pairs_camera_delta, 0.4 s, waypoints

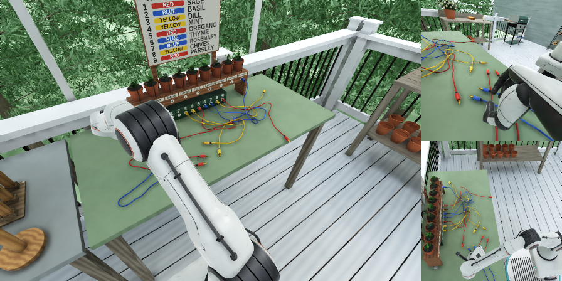R -212 44 923, 17 36 92, 93 25 -27, 10, tips 25 44 154, 25 90 156, 9 61 105, -14 57 94, -30 56 85. Base. Head -33 44. Camera 721, 0 -72 -69

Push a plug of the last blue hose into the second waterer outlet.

position x=-1 y=+9 z=+5 rotation rx=-0.5 ry=-0.4 rz=+0.3 grip=+1 thumb thumb_x=+0 thumb_y=-1 thumb_z=+1 index index_x=+0 index_y=+0 index_z=+0 middle middle_x=-1 middle_y=+0 middle_z=+0 ring ring_x=+0 ring_y=+0 ring_z=+0 little little_x=+0 little_y=+0 little_z=+0 | base forward=+0 left=+0 turn_left=+0.0 | head pan=+0.0 tilt=+0.5
